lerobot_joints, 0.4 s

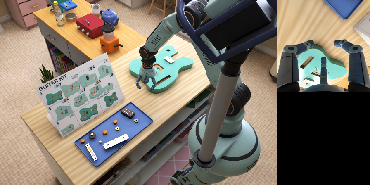R joints -5 32 113 -1 30 -2, 455 38 101, 1 0 -100, 99 12 1, 62, tips 0 -39 147, 34 20 147, -34 19 147. Torso joints 321. Base. Camera -225 743 1105, 49 -47 -74, -68 -73 1
{"j1.pos": -4.7, "j2.pos": 32.0, "j3.pos": 113.4, "j4.pos": -0.7, "j5.pos": 30.1, "j6.pos": -1.8, "grip.pos": 44, "thumb_x.pos": 0.0, "thumb_y.pos": -38.5, "thumb_z.pos": 146.7, "index_x.pos": 34.2, "index_y.pos": 19.8, "index_z.pos": 146.9, "middle_x.pos": -33.8, "middle_y.pos": 19.2, "middle_z.pos": 146.8, "t1.pos": 321.2, "forward.pos": 0.0, "left.pos": 0.0, "turn_left.pos": 0.0}

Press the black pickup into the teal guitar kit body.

{"j1.pos": -17.0, "j2.pos": 32.0, "j3.pos": 114.9, "j4.pos": -2.5, "j5.pos": 28.9, "j6.pos": 9.4, "grip.pos": 43, "thumb_x.pos": 0.0, "thumb_y.pos": -38.4, "thumb_z.pos": 146.2, "index_x.pos": 34.1, "index_y.pos": 19.7, "index_z.pos": 147.0, "middle_x.pos": -33.7, "middle_y.pos": 19.1, "middle_z.pos": 146.9, "t1.pos": 321.1, "forward.pos": 0.1, "left.pos": 0.1, "turn_left.pos": 0.0}
